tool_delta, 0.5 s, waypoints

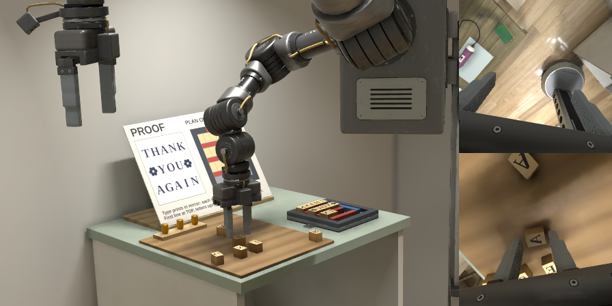R -3 575 1795, 0 100 0, 87 0 49, 38. L -210 164 1119, 0 100 0, 26 0 97, 110. Camera 621, -1 21 98, 100 4 0

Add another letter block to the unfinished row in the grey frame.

R500500509500500500500 L500500500
